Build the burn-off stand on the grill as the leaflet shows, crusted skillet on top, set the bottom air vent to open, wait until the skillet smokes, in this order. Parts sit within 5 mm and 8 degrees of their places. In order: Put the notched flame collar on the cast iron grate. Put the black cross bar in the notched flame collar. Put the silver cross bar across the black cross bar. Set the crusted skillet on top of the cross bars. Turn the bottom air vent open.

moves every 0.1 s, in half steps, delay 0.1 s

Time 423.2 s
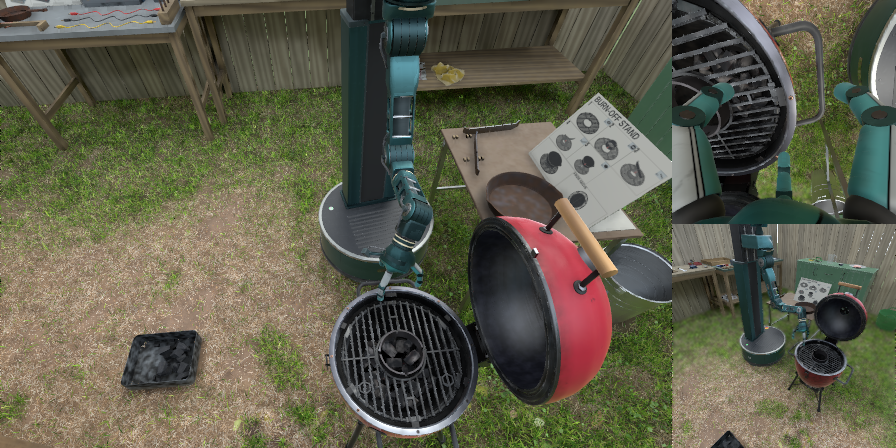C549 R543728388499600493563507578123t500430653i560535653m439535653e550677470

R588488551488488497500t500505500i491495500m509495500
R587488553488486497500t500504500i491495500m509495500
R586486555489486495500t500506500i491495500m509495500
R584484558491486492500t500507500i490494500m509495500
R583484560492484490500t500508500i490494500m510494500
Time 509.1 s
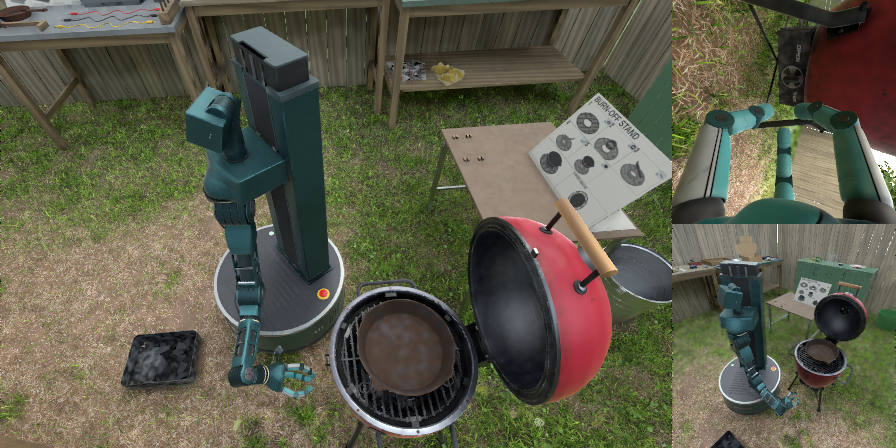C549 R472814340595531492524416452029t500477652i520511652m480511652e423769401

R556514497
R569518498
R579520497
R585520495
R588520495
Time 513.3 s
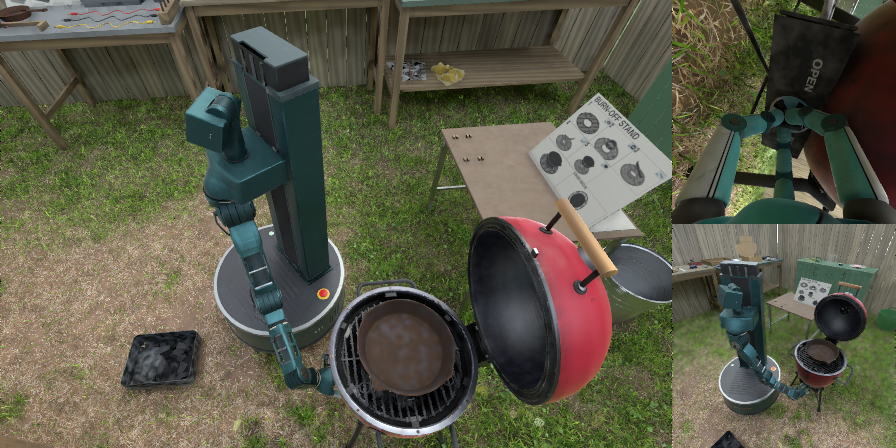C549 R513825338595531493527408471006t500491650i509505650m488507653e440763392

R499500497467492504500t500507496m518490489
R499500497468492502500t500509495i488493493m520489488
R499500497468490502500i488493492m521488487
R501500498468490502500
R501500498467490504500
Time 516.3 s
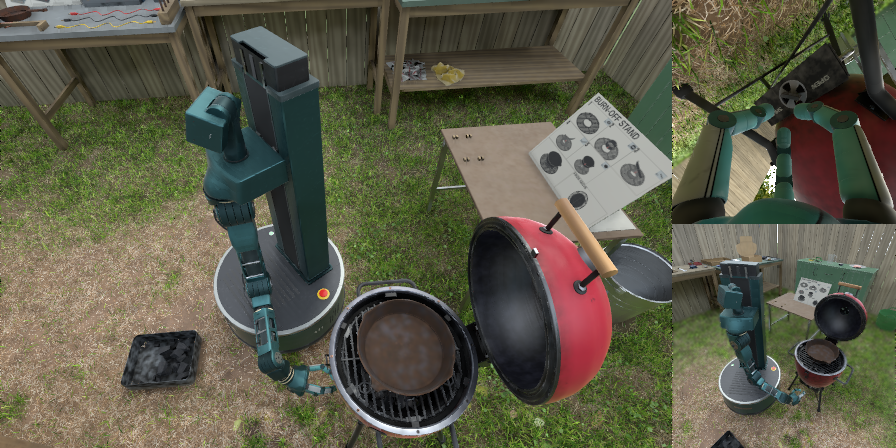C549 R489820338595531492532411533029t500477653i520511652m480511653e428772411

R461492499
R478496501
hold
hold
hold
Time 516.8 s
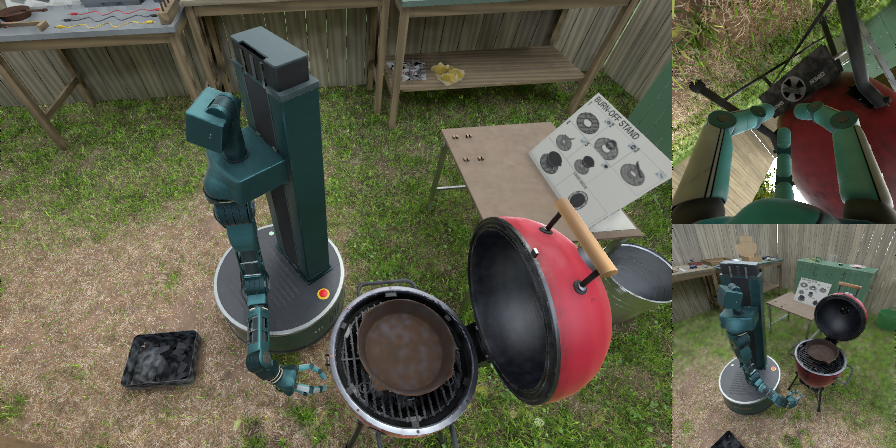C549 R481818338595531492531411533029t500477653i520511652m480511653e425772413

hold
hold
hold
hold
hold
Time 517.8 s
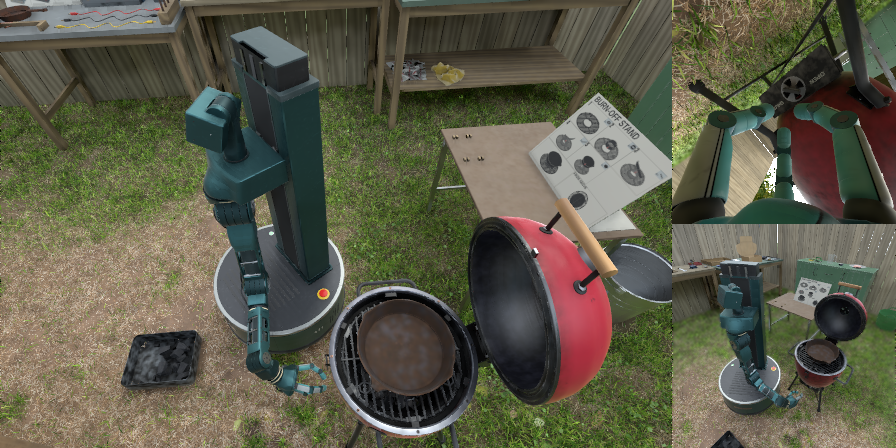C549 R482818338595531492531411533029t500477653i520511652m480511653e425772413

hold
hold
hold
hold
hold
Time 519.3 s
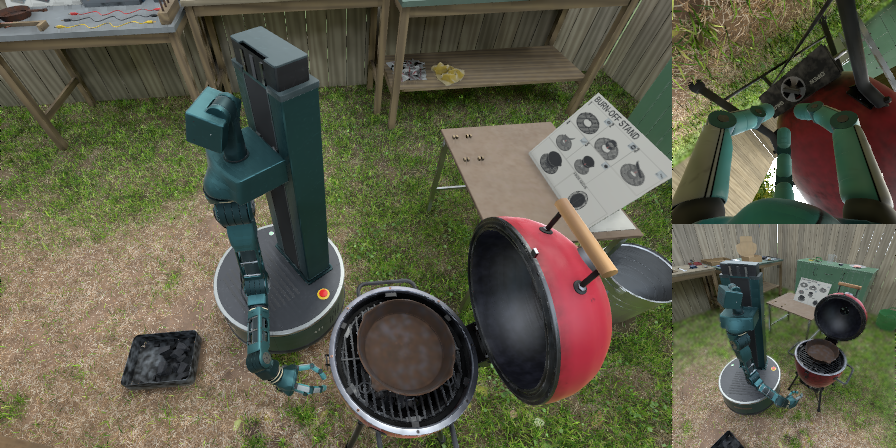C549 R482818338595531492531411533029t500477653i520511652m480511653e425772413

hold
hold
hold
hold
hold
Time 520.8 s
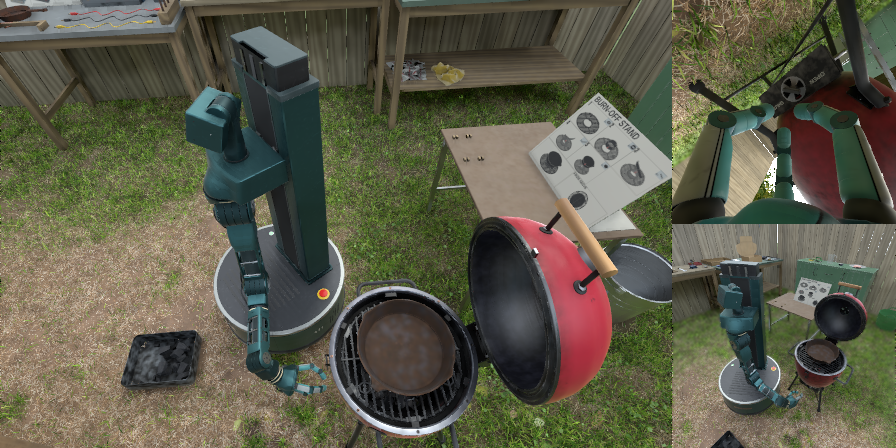C549 R482818338595531492531411533029t500477653i520511652m480511653e425772413

hold
hold
hold
hold
hold
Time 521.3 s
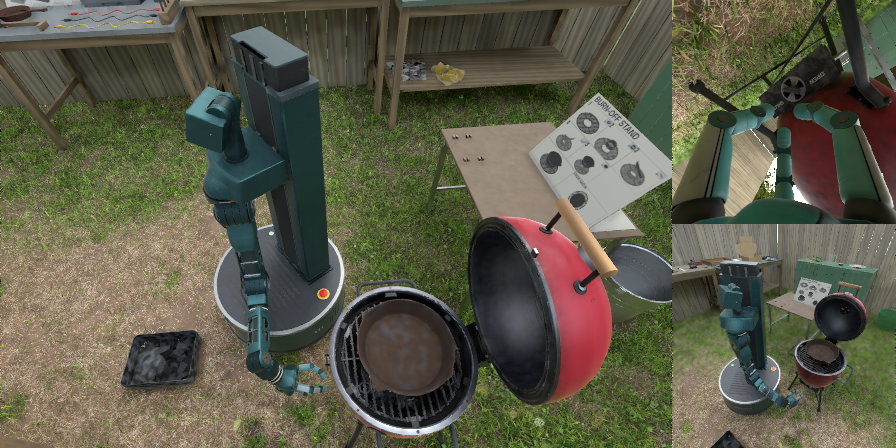C549 R482818338595531492531411533029t500477653i520511652m480511653e425772413

hold
hold
hold
hold
hold
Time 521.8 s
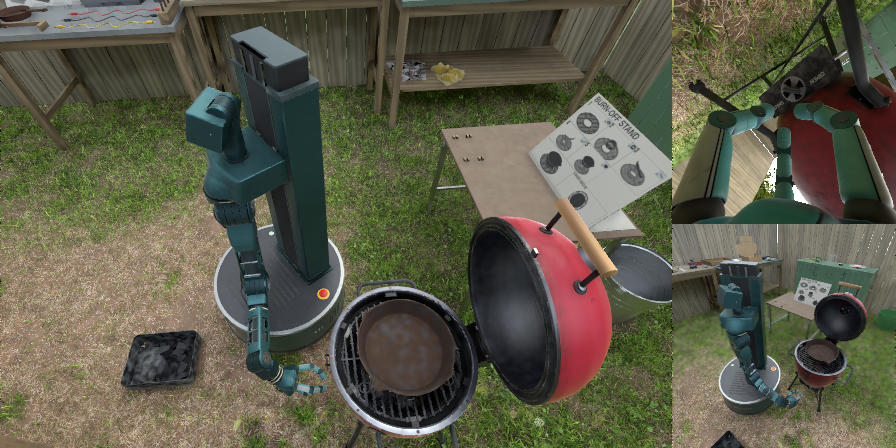C549 R482818338595531492531411533029t500477653i520511652m480511653e425772413

hold
hold
hold
hold
hold
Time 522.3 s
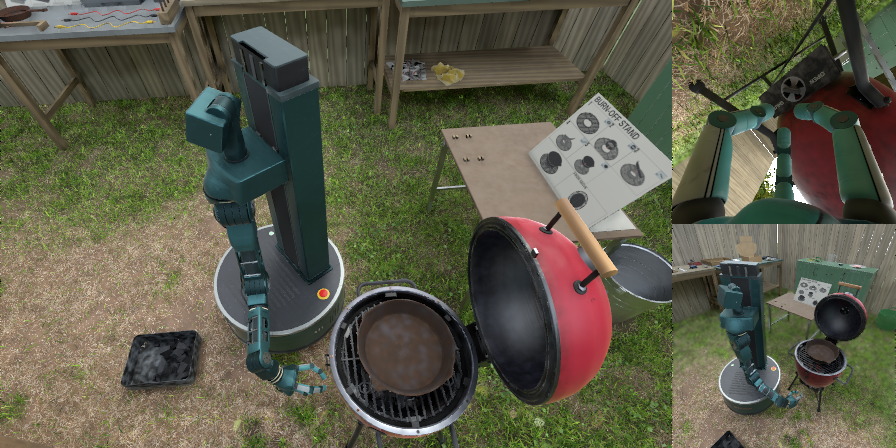C549 R482818338595531492531411533029t500477653i520511652m480511653e425772413

hold
hold
hold
hold
hold
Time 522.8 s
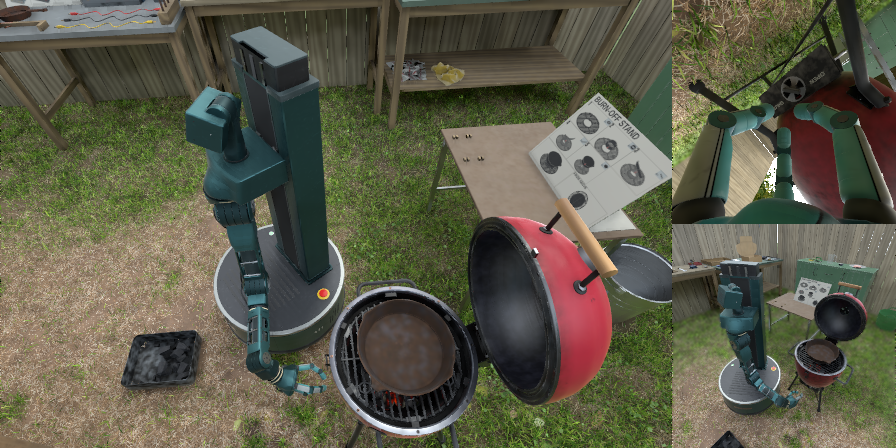C549 R482818338595531492531411533029t500477653i520511652m480511653e425772413

hold
hold
hold
hold
hold
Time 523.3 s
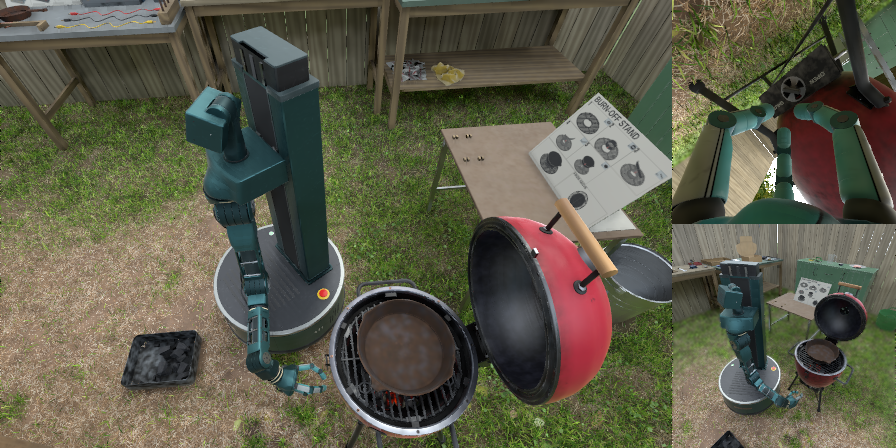C549 R482818338595531492531411533029t500477653i520511652m480511653e425772413

hold
hold
hold
hold
hold
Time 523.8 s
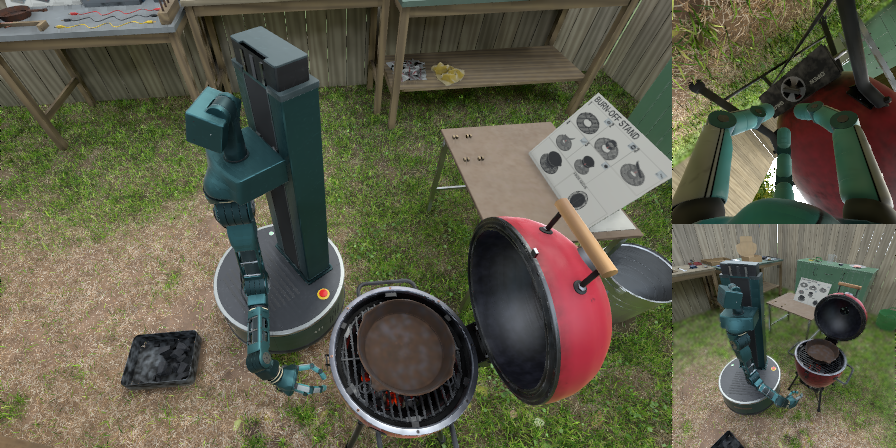C549 R482818338595531492531411533029t500477653i520511652m480511653e425772413

hold
hold
hold
hold
hold
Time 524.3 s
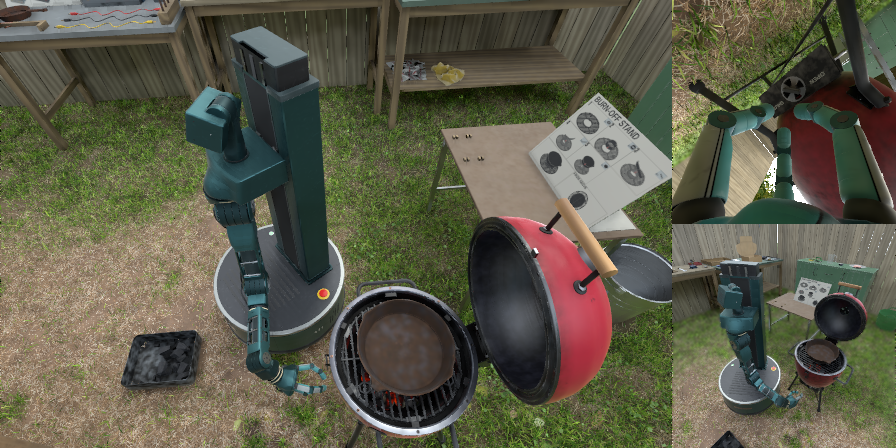C549 R482818338595531492531411533029t500477653i520511652m480511653e425772413

hold
hold
hold
hold
hold
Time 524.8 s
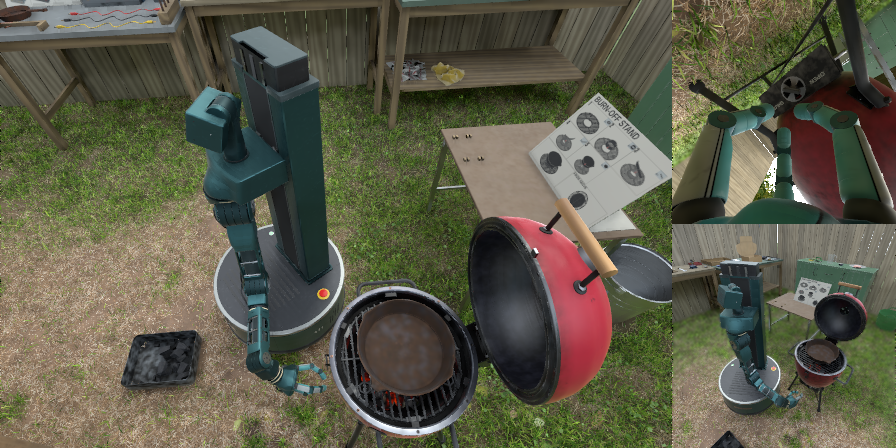C549 R482818338595531492531411533029t500477653i520511652m480511653e425772413

hold
hold
hold
hold
hold
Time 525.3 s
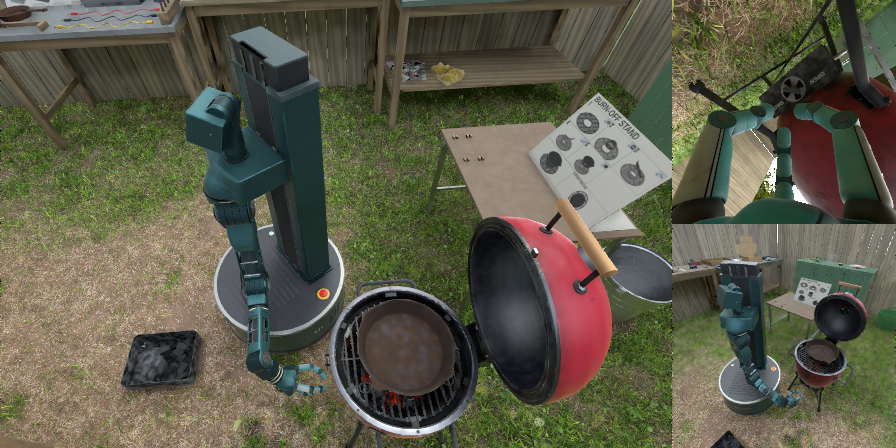C549 R482818338595531492531411533029t500477653i520511652m480511653e425772413

hold
hold
hold
hold
hold
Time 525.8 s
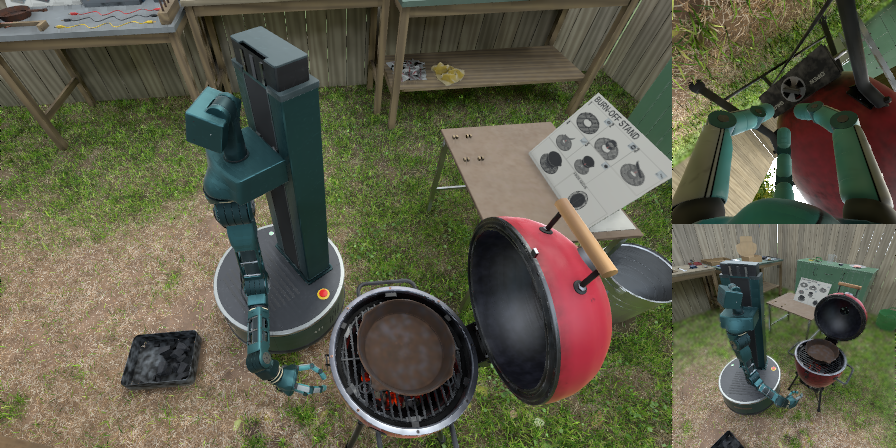C549 R482818338595531492531411533029t500477653i520511652m480511653e425772413

hold
hold
hold
hold
hold
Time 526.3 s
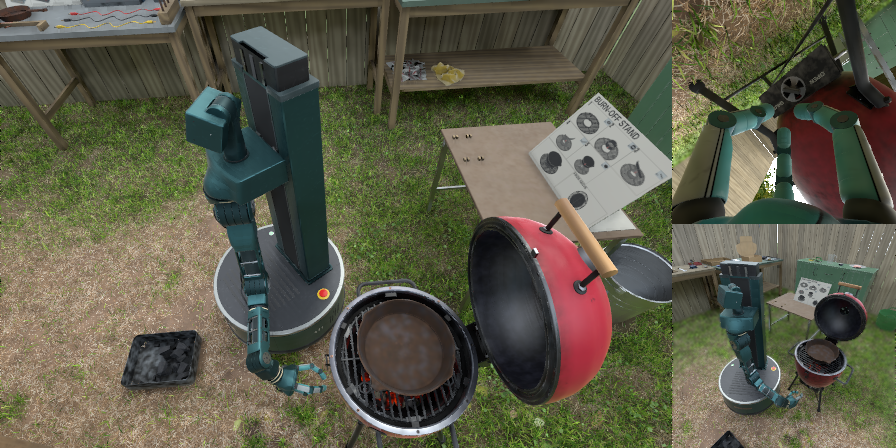C549 R482818338595531492531411533029t500477653i520511652m480511653e425772413

hold
hold
hold
hold
hold
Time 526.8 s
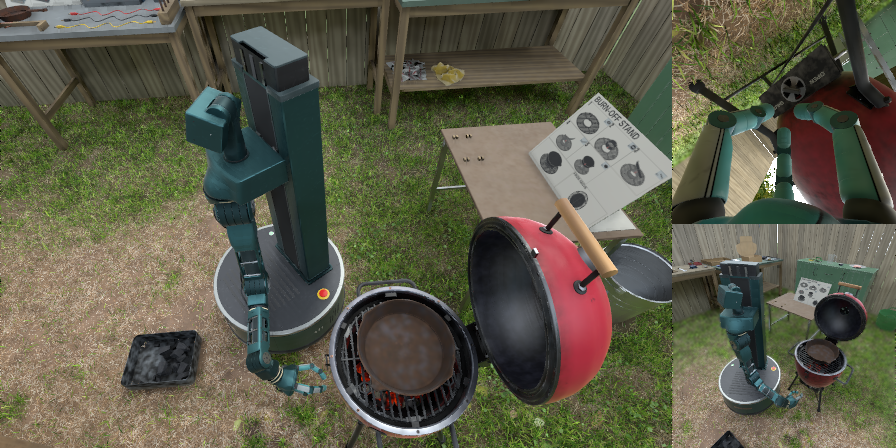C549 R482818338595531492531411533029t500477653i520511652m480511653e425772413

hold
hold
hold
hold
hold
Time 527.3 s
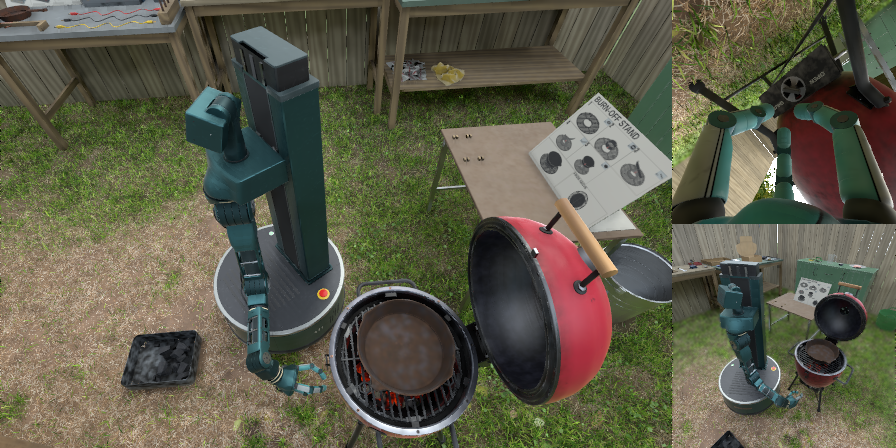C549 R482818338595531492531411533029t500477653i520511652m480511653e425772413

hold
hold
hold
hold
hold
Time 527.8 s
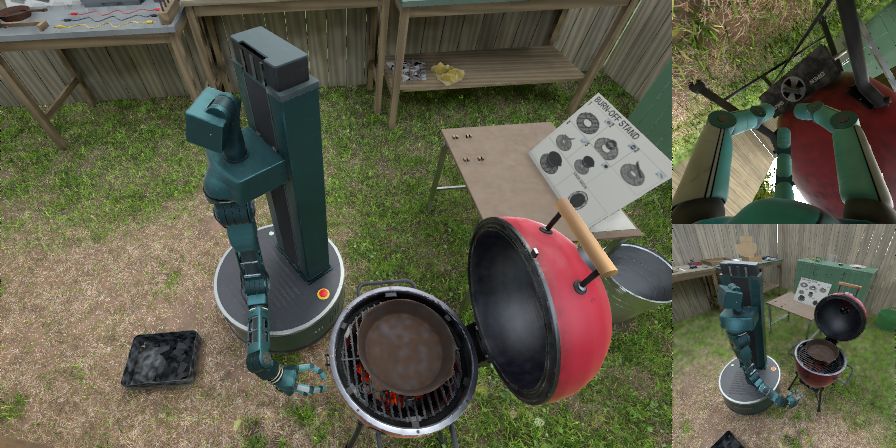C549 R482818338595531492531411533029t500477653i520511652m480511653e425772413

hold
hold
hold
hold
hold
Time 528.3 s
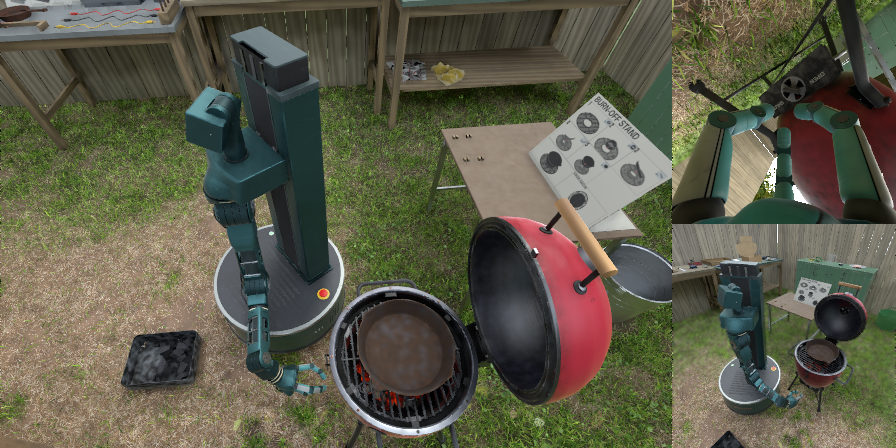C549 R482818338595531492531411533029t500477653i520511652m480511653e425772413

hold
hold
hold
hold
hold
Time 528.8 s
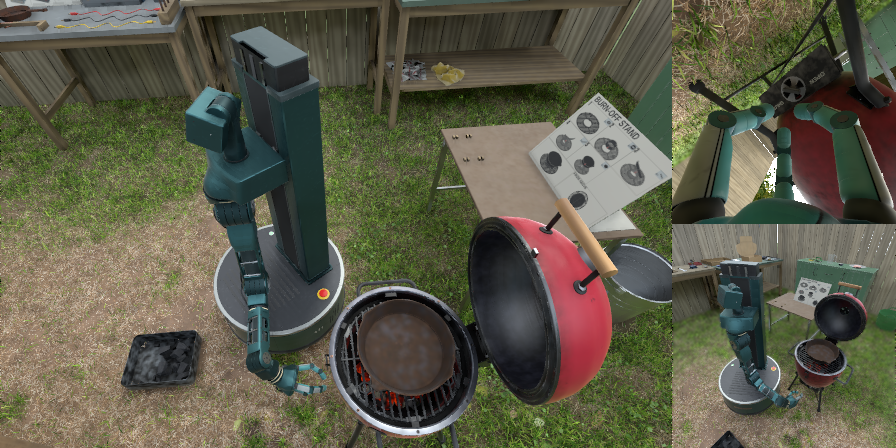C549 R482818338595531492531411533029t500477653i520511652m480511653e425772413

hold
hold
hold
hold
hold
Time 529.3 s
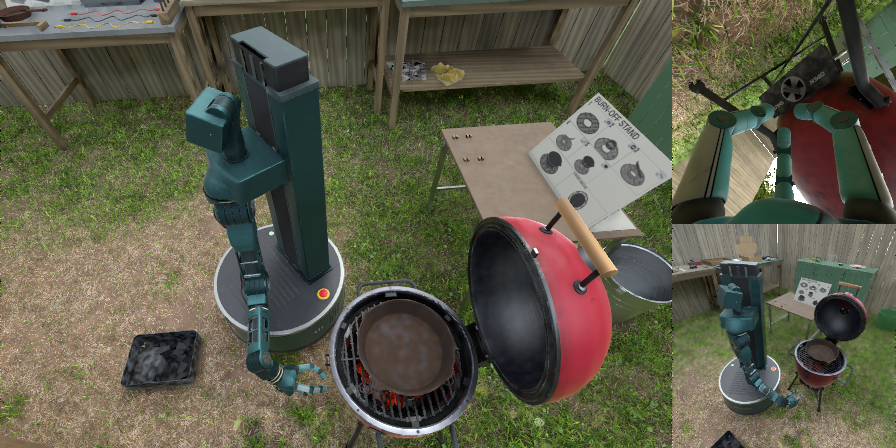C549 R482818338595531492531411533029t500477653i520511652m480511653e425772413

hold
hold
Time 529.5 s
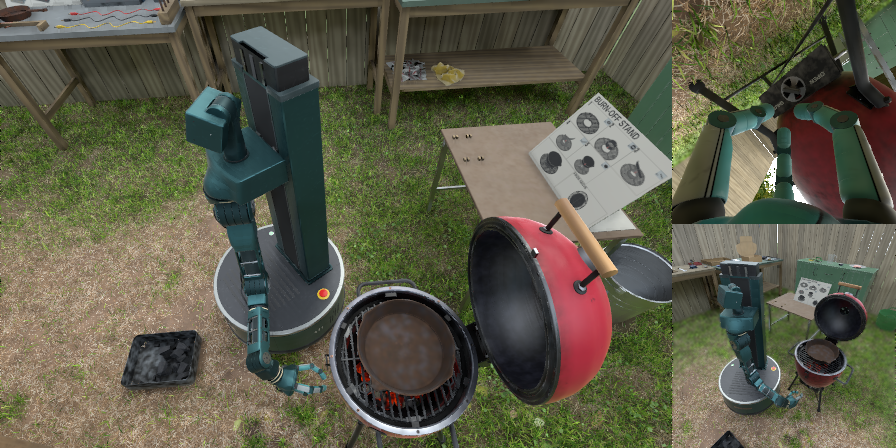C549 R482818338595531492531411533029t500477653i520511652m480511653e425772413

hold
hold
hold
hold
hold
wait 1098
done
